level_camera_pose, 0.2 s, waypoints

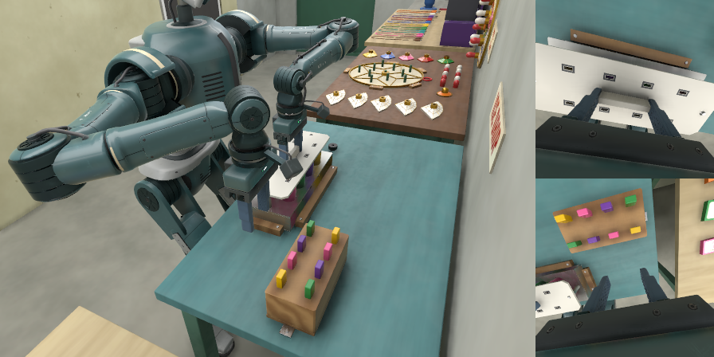R -44 432 514, 0 100 0, -44 0 -90, 53. L 39 508 849, 1 100 1, -46 1 -89, 80. Base. Camera 627, -3 57 82, 100 5 0
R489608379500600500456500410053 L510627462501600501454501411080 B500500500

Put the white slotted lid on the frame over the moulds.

L510628462502600501454502411073
